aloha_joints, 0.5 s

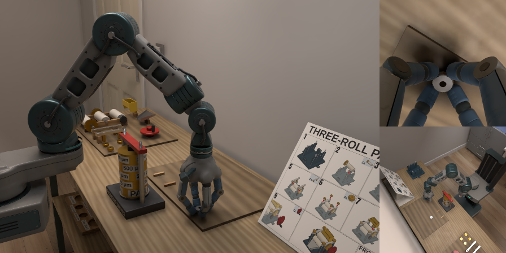R joints -6 38 30 112 0 38 -110, 539 -175 28, 0 0 -100, 21 98 0, 23, tips 0 -20 158, 20 0 159, 0 22 159, -21 0 158. Torso joints 592. Base. Camera 77 -904 562, 48 82 -33, 87 -50 1
[-0.108, 0.661, 0.529, 1.946, -0.001, 0.666, -1.916, 0.14, 0.000, -0.020, 0.158, 0.020, 0.000, 0.159, 0.000, 0.022, 0.159, -0.021, 0.000, 0.158, 0.592, 0.000, 0.000, 0.000]

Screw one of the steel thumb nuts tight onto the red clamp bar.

[-0.102, 0.654, 0.425, 1.937, -0.003, 0.779, -1.913, 0.03, 0.000, -0.002, 0.149, -0.004, 0.000, 0.145, 0.000, -0.005, 0.144, 0.001, 0.000, 0.145, 0.592, 0.000, 0.000, 0.000]
